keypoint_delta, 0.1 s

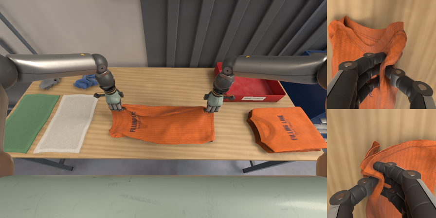R 268 661 419, 0 100 -2, 0 -2 -100, 1, tips 0 -13 144, 23 -3 144, 0 6 148, -23 -1 145. L -264 662 433, 1 100 -3, 0 3 100, 2, tips 0 13 145, 23 -1 145, 0 -7 147, -23 -3 146. Base. Head 0 57. Camera 1581, 0 84 54, 100 0 0

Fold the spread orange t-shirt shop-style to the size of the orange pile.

R500471492500500492500500501t500514494i500498499m500488495r500495498 L500471486500500492500499501t500485493i500505497m500511495r500506497 B500500500
